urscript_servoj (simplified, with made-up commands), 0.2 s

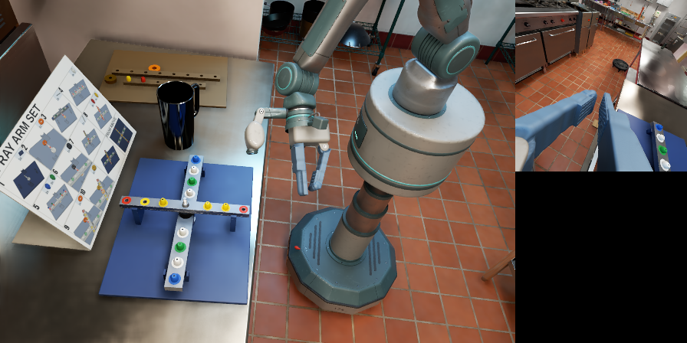R joints -33 33 123 92 55 26, 347 450 1133, -24 83 -51, 95 30 4, 9. Torso joints 342. Base. Camera 439 969 1777, 2 -65 -76, -98 -15 10
servoj([-0.5779, 0.5801, 2.1383, 1.5998, 0.9660, 0.4511])
rq_move(229)
set_torso([0.342])
set_base([0.000, 0.000, 0.0000])

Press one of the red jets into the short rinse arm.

servoj([-0.5749, 0.5827, 2.1350, 1.5971, 0.9678, 0.4529])
rq_move(226)
set_base([-0.051, 0.014, 0.0019])
